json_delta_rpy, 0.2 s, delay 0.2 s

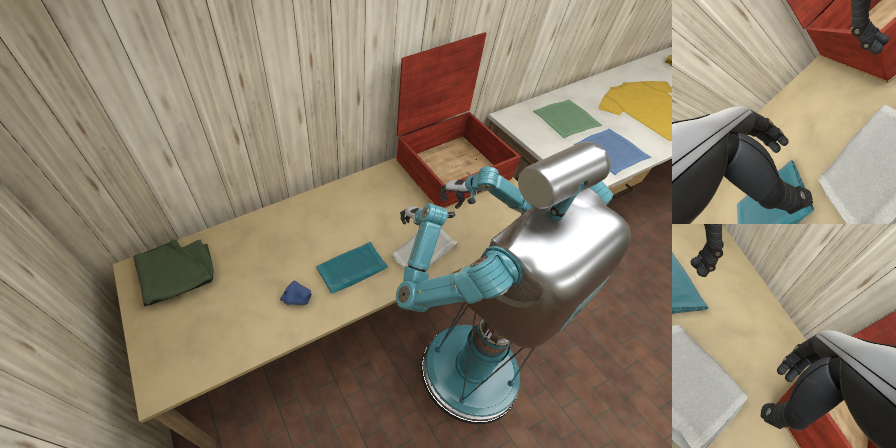R 429 -108 1032, 0 0 -100, 99 14 0, 43, tips 15 18 124, 21 76 125, 4 76 125. L 432 103 1033, 0 0 -100, -99 14 0, 64, tips 15 -7 124, 21 -86 125, 4 -86 125. Base. Camera -186 894 2299, 51 -35 -78, -61 -79 -4

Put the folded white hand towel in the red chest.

{"right": {"position": {"x": 0.0, "y": 0.3, "z": -11.4}, "grip": 0.46}, "left": {"position": {"x": 0.0, "y": 0.1, "z": -11.5}, "grip": 0.68}}
